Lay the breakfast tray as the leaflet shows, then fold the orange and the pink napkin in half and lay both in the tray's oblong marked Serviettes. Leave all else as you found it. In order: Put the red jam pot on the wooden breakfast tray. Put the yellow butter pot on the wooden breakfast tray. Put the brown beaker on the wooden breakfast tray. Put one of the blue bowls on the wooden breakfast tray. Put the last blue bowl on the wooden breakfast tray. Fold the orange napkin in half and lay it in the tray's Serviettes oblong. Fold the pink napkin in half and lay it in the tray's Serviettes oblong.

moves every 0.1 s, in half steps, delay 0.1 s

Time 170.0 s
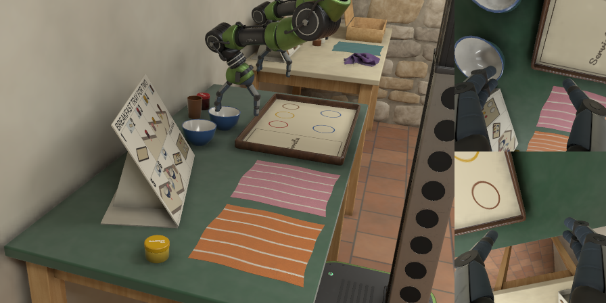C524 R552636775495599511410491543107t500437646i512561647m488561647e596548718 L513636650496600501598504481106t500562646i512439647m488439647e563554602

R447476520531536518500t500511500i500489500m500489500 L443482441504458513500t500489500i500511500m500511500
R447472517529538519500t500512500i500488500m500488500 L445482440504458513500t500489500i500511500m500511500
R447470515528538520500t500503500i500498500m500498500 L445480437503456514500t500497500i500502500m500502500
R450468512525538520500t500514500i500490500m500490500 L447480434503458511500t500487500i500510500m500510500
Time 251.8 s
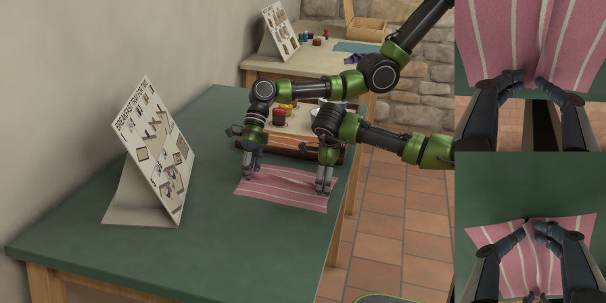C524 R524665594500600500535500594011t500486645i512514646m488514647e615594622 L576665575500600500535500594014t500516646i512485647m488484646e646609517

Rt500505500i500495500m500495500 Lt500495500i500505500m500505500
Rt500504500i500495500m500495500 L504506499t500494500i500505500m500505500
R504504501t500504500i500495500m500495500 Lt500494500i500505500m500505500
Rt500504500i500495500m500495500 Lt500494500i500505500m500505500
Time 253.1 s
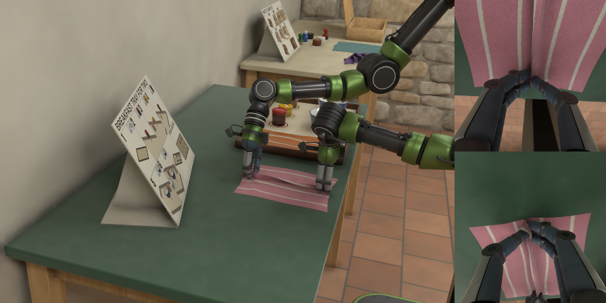C524 R524665594500600500535500594000t500491646i512505647m488505647e615594622 L576665575500600500535500594000t500509647i512494647m488494648e646609517

R501504501 Li500510496
L504504499m500510495
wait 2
R501482501 L504484499
R501458501 L504460499
R501424501 L504428499
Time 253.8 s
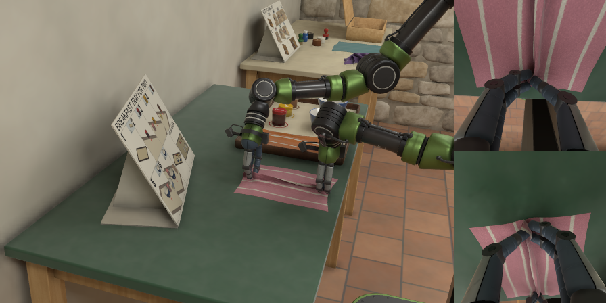C524 R525665594500600500535500594000t500492646i512505647m488505647e615594622 L576665575500600500535500594000t500507646i512495646m488495647e646609517

R503400500 L506404500
R504384499 L507388502
R507380499500498500500 L511382503500498497500
R510380496500496500500 L514382503500496497500
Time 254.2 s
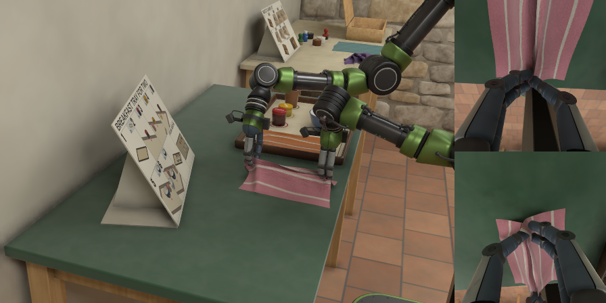C524 R525652594500600500535500594000t500492646i512505647m488505647e617596622 L576652575500600500535500594000t500507646i512495646m488495647e645609518

R513384496500494500500 L518386505499494499500
R513398496500494500500 L518402505500494500500
R513418496500494500500 L517422503
R509446497 L513452502
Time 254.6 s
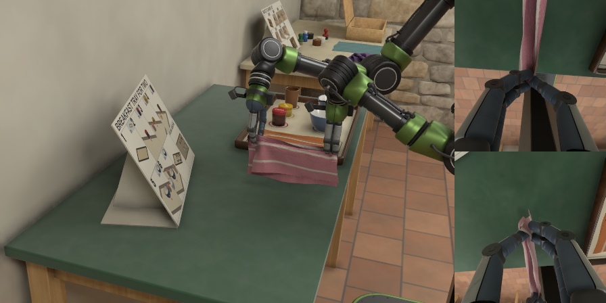C524 R526634593500600500533500595000t500492646i512505647m488505647e616595622 L578634575500600500533500595000t500507646i512495646m488495647e642610519

L507474502
hold
hold
hold
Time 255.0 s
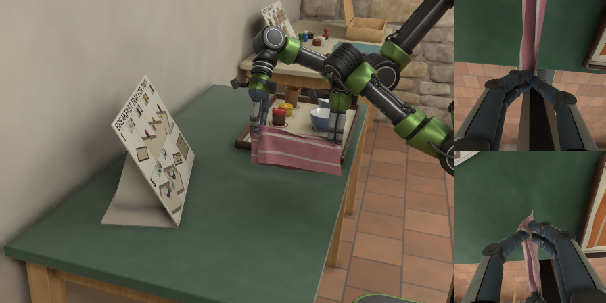C524 R527628593500600500531500595000t500492646i512505647m488505647e615595622 L579627575500600500532500595000t500507646i512495646m488495647e641610520

hold
B500498500
B502490500
B506477500
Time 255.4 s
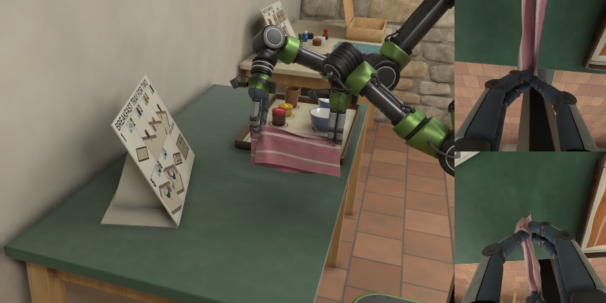C524 R527627593500600500531500595000t500492646i512505647m488505647e615594622 L579627576500600500532500595000t500507646i512495646m488495647e641610520

L504500507 B509462499
B512451499
B514443498
B515439498
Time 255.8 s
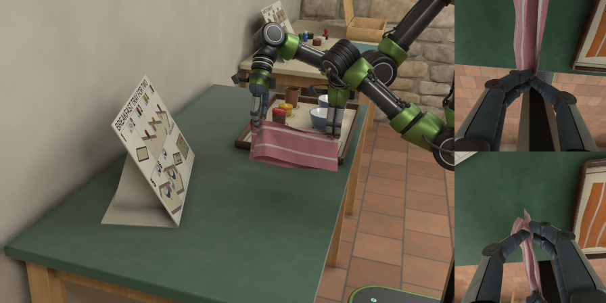C524 R528627607500600500531500595000t500492646i512505647m488505647e616594636 L580628590501600501532499595000t500507646i512495646m488495647e641610534

B514438499
L503498494500498500500 B514442499
B512449499
B510459499
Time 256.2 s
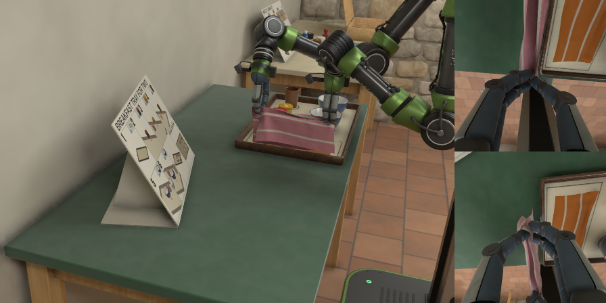C524 R530627635500600499532500595000t500492646i512505647m488505647e619594663 L583627617500600500532500595000t500507646i512495646m488495647e644610561

B507471500
L502500493 B504485500
hold
hold
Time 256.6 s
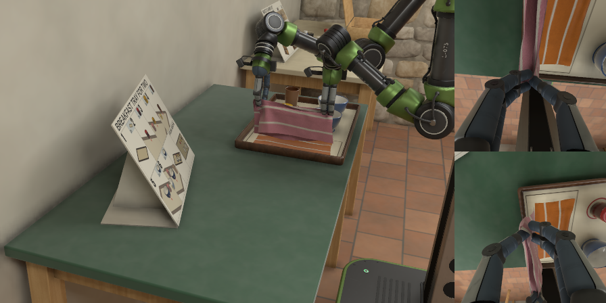C524 R532628649500600499532501595000t500492646i512505647m488505647e620594676 L584627632500600499532500595000t500507646i512495646m488495647e645610574

hold
hold
hold
hold
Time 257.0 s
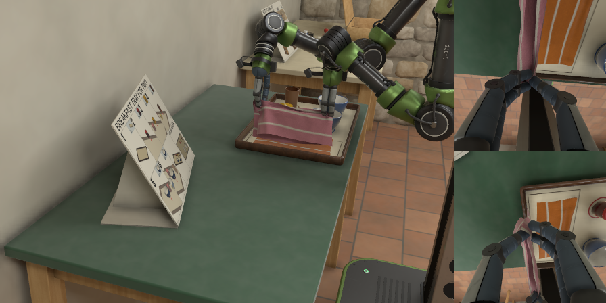C524 R532627647500600500532500595000t500492646i512505647m488505647e620594676 L584627629500600500532499595000t500507646i512495646m488495647e645610574

R503498503
hold
hold
hold
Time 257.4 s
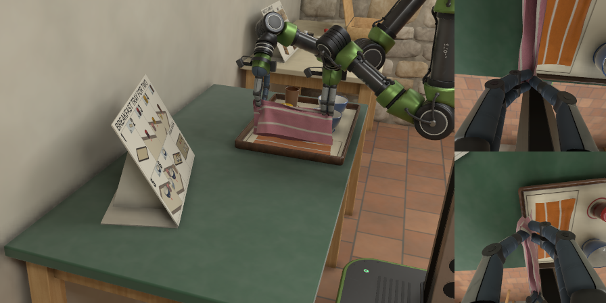C524 R532627648500600500532500595000t500492646i512505647m488505647e620594676 L584627631500600500532500595000t500507646i512495646m488495647e645610574

hold
hold
hold
R504522510500504500500 L503522503500504500500
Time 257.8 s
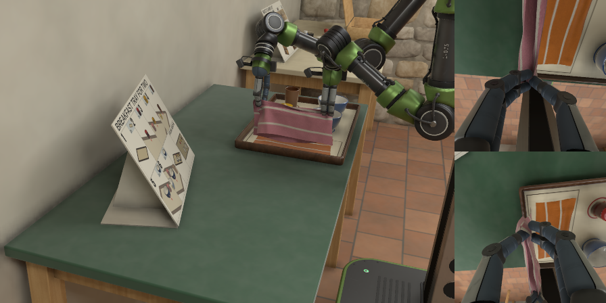C524 R532627648500600500532500595000t500492646i512505647m488505647e620594676 L584627630500600500532500595000t500507646i512495646m488495647e645610574

R508546520500508500500 L503546509499508501500
R512562536 L508562523
R516564546 L513564537
R519562554 L519562548
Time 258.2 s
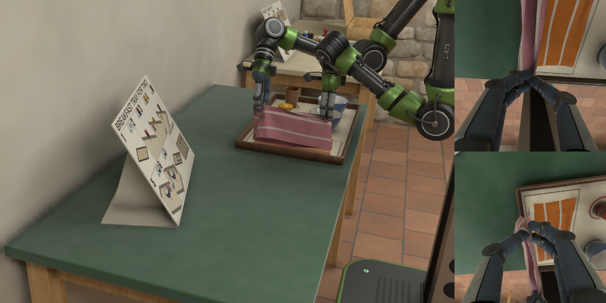C524 R532633650500600500534500594000t500492646i512505647m488505647e622596677 L584633632500600500534500594000t500506646i512495646m488495647e646610573

R520560556 L520562553
R520560556 L522560554
R519558554 L522560554
R519558554 L522560554
